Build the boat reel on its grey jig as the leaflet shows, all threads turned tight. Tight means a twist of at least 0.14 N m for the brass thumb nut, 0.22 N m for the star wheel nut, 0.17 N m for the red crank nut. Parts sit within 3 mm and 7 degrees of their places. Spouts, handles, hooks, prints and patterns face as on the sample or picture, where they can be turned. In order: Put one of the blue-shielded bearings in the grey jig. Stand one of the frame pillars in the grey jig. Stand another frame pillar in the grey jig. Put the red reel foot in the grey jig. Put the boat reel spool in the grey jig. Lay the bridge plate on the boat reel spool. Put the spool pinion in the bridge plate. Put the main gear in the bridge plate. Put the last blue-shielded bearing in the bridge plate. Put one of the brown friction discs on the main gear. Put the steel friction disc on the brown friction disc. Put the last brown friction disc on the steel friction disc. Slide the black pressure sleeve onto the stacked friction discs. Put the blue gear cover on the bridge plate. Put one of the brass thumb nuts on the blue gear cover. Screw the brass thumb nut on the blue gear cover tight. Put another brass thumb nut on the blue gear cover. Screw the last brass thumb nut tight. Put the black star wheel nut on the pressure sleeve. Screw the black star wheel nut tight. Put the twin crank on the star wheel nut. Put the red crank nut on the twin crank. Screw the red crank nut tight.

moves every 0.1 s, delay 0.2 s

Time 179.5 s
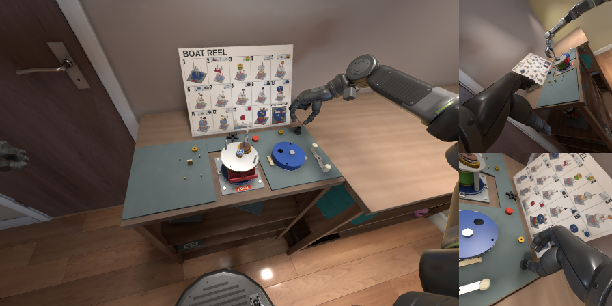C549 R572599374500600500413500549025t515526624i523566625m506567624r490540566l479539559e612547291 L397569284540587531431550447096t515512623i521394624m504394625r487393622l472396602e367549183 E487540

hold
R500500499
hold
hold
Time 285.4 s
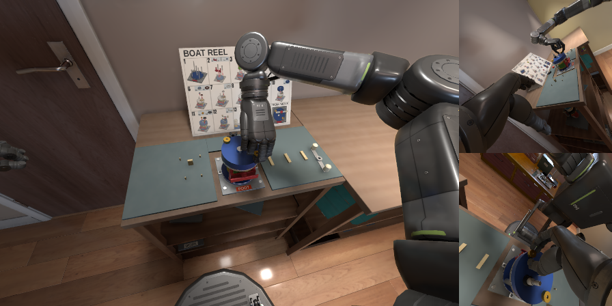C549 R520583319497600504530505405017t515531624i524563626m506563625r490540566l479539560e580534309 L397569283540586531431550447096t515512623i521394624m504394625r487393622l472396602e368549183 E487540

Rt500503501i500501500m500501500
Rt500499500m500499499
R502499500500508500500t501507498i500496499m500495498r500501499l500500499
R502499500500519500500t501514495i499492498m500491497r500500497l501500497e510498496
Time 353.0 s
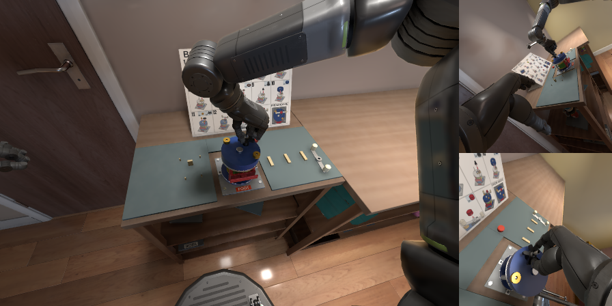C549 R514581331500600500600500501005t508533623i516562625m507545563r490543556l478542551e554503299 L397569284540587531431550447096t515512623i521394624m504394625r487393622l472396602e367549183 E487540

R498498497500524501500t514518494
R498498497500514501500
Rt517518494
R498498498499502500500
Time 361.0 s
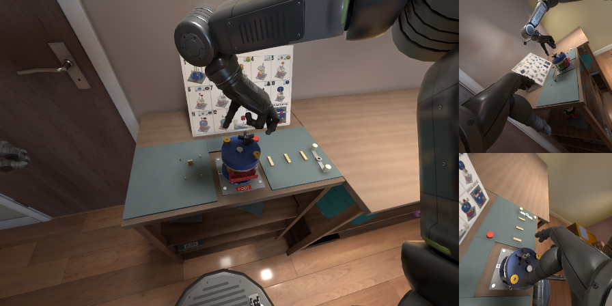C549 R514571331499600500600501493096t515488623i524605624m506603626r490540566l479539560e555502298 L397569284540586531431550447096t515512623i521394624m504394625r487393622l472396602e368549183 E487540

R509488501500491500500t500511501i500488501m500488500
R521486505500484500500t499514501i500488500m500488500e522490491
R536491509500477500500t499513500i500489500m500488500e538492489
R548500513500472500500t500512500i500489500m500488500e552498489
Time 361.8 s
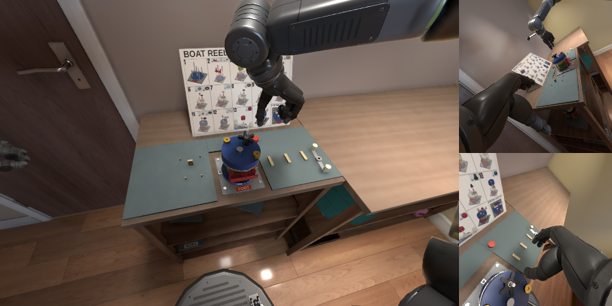C549 R536570337500600499590501543050t515514624i524579626m506579625r490540566l479539560e581501292 L397569284540586531431550447096t515512623i521394624m504394625r487393622l472396602e367549183 E487540

R552522514501467501500t500508500i500494500m500495500e575556483
R552525515501467500500t500503500i500496500m500497500e570562476
R552527515501466500500t500499500i500499500e564565467
R550529514501466500500t500504499i500496499m500496499r500500499l500500499
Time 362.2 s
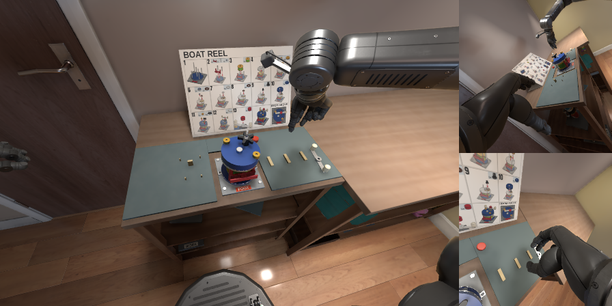C549 R556578343499600499563501578030t515524624i524569626m506569625r490540566l479539560e609521285 L397569284540586531432550447096t515512623i521394624m504394625r487393622l472396602e367549183 E487540

R548531513501467500500t500502500i500499500m500499500r500499500l501500500
R543533512501468500500
R536534510501471500500i500502500r500500501l500500501
R525530507500476500500i500501500m500501500
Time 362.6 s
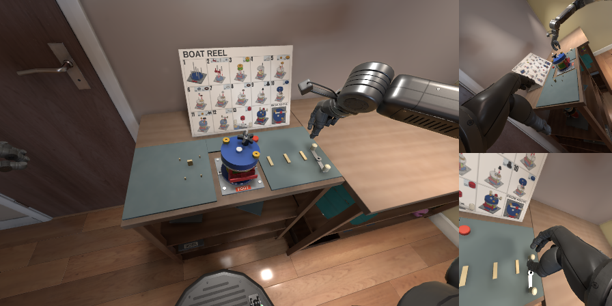C549 R574590348499600500523500597027t515526624i524567625m506567625r490540566l479539559e626541270 L397569284540586531431550447096t515512623i521394624m504394625r487393622l472396602e367549183 E487540

R514524504500484500500
R505516502500491500500
R501508500
R500502500
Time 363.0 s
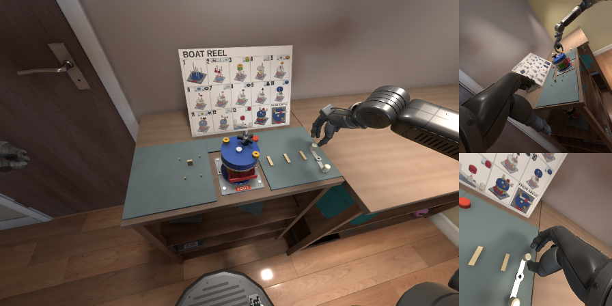C549 R580601350500600499498501600028t515525624i524568625m506568625r490540567l479539560e630548264 L397569284540587531431550447096t515512623i521394624m504394625r487393622l472396602e367549183 E487540

hold
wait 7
R499499500
hold
hold
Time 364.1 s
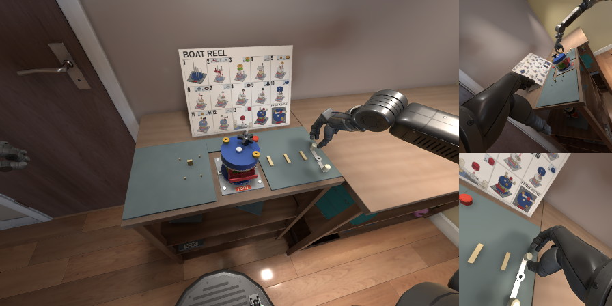C549 R580601350500600499498501600028t515525624i524568625m506568625r490540567l479539560e630548264 L397569284540587531431550447096t515512623i521394624m504394625r487393622l472396602e367549183 E487540

hold
R501508500
R501516501
R501521501501500499500
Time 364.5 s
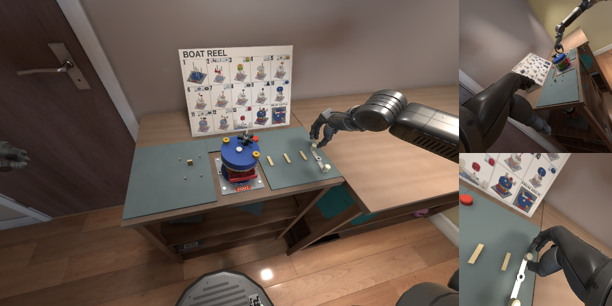C549 R580602351500600500498500600028t515525624i524568625m506568625r490540567l479539560e630548264 L397569284540586531431550447096t515512623i521394624m504394625r487393622l472396602e367549183 E487540

R500517501
R500511499e499504500
R500504499e499504500
Re499503499
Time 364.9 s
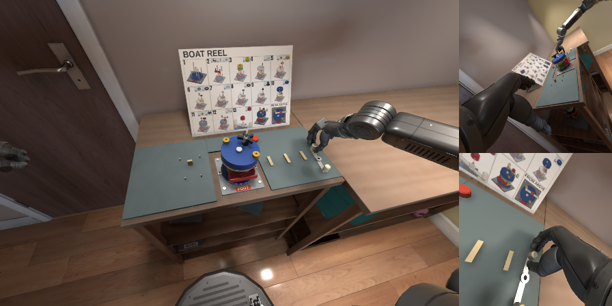C549 R580609351500600500498500600028t515525624i524568625m506568625r490540567l479539560e630548264 L397569284540587531431550447096t515512623i521394624m504394625r487393622l472396602e367549183 E487540

Rt500503500i500497500m500497500
Rt500505500i500495500m500495500
Rt500505500i500495500m500495500
Rt500505500i500495500m500495500
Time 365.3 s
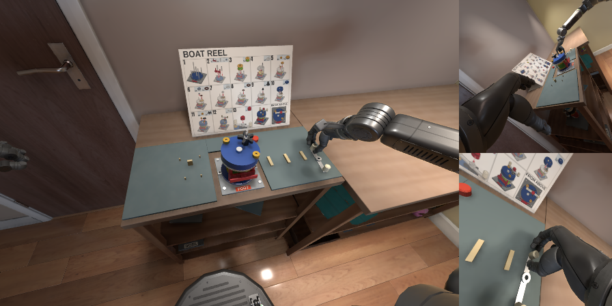C549 R580609351500600501498499600023t515528624i524566626m506566625r490540567l479539560e630549264 L397569284540587531431550447096t515512623i521394624m504394625r487393622l472396602e367549183 E487540

Rt500504500i500495500m500495500
Rt500505500i500494500m500495500
Rt500500499i500494500m500495500
Ri500494500m500500499
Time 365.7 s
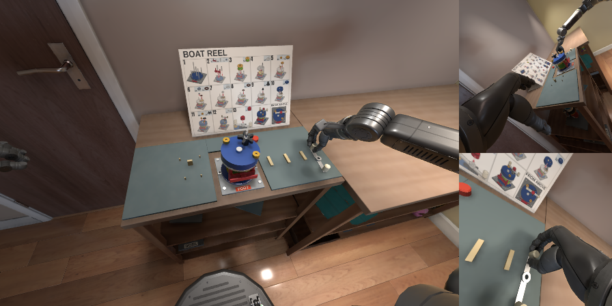C549 R580609351500600500498500600013t515532625i524560626m506560626r490540567l479539560e630549264 L397569284540587531431550447096t515512623i521394624m504394625r487393622l472396602e367549183 E487540

Rt500506498i499498499m500498498r500500499l500500499
Rt501512497i499499498m500497498r500500497l501500498
Rt501510498i499500499l501500497
Ri500498499r500500497
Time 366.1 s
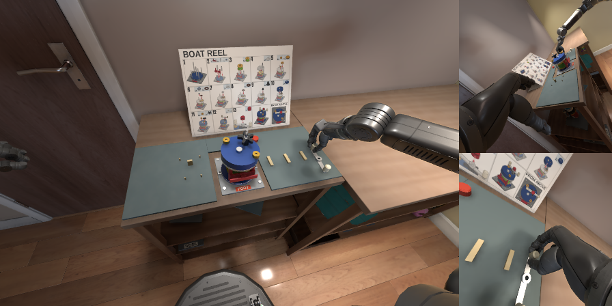C549 R580609351500600500498500600011t515533624i524557625m506560625r490540565l479539559e630549264 L397569284540587531431550447096t515512623i521394624m504394625r487393622l472396602e367549183 E487540

Rt501507499r500500497l501500497
Ri499496499r500500497
hold
Rr500500497l500501498
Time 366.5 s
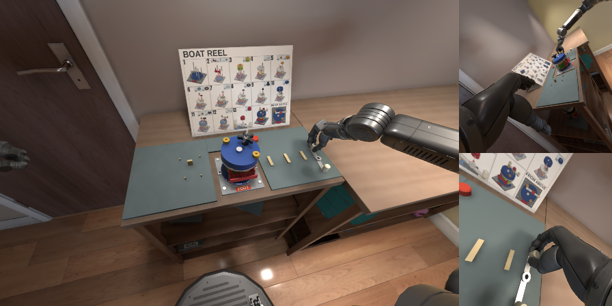C549 R580609351500600500498500600010t515534624i524558625m506560625r491540562l480539556e630549264 L397569284540587531431550447096t515512623i521394624m504394625r487393622l472396602e367549183 E487540

R500496500t500508498
R500490500r499501498l500501498
R496482499500496500500m500495498
R489477497500490500500r500501499l500501499
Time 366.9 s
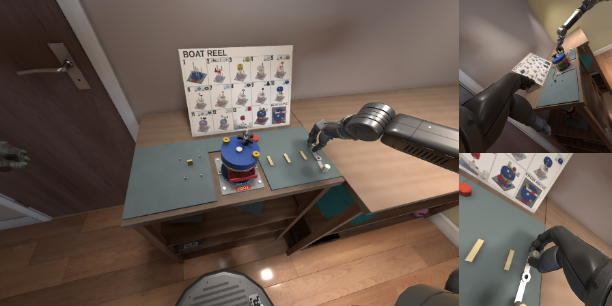C549 R580608351500600500498500600010t515533625i524558626m506560625r490540559l479540553e630549264 L397569284540587531431550447096t515512623i521394624m504394625r487393622l472396602e367549183 E487540

R478472494499482500500t501509497r500501498l500501499
R467469491499476500500l500501499
R459467488499472500500r500501499l500501499
R454467487500470500500r500501499
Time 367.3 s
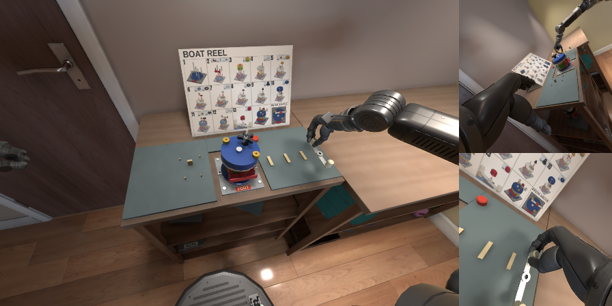C549 R571596348501600500474500596010t515534624i524558626m506560625r490541557l478541552e629548265 L397569284540587531431550447096t515512623i521394624m504394625r487393622l472396602e367549183 E487540

R453469486500470500500t501510497i499496498
R453470487499470500500r499501499
R453471487499470500500
R453472487499470500500e483478523
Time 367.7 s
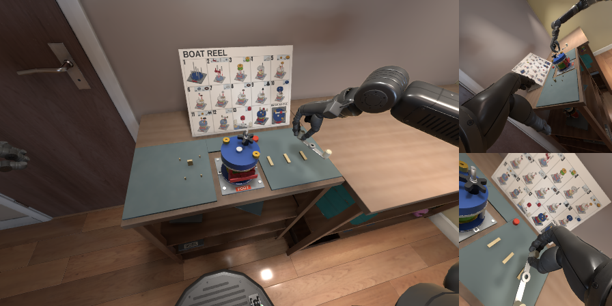C549 R555586344501600500442501581010t515534624i524558625m506560625r490542556l478542551e626543271 L397569284540587531431550447096t515512623i521394624m504394625r487393622l472396602e367549183 E487540

R452473486500470500500
R452473486500470500500
R451475485499470500500
R451476486499470500500
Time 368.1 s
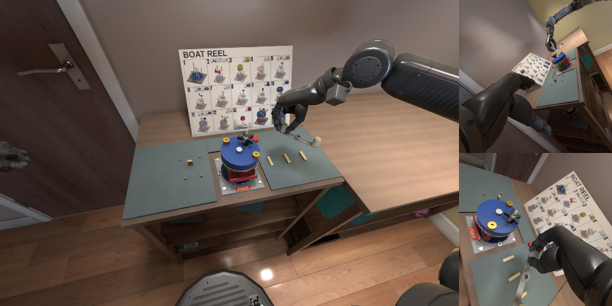C549 R534575338502600500412502548010t515534624i524558625m506560625r490543556l478542551e619535281 L397569284540587531431550447096t515512623i521394624m504394625r487393622l472396602e367549183 E487540

R450478485500470500500e466484530
R449480485500470500500e463484529
R452485485500472500500e461487528
R454490486500474500500e460492527
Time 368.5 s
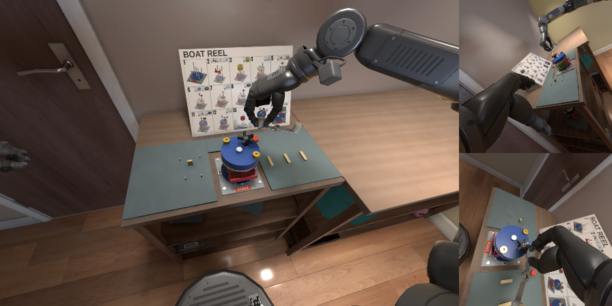C549 R517567333503600500401503515010t515534624i524558625m506560625r490543556l478542551e606528292 L397569284540587531431550447096t515512623i521394624m504394625r487393622l472396602e367549183 E487540

R465499489500479501500e468498521
R479508493500485500500
R492509497500491501500
R499506499
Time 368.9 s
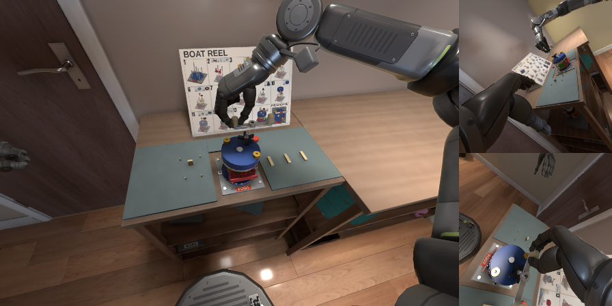C549 R503566329503600501401503485010t515534624i524558625m506560625r490543556l478542551e594527301 L397569284540586531432550447096t515512623i521394624m504394625r487393622l472396602e368549183 E487540

R501502499
hold
hold
hold
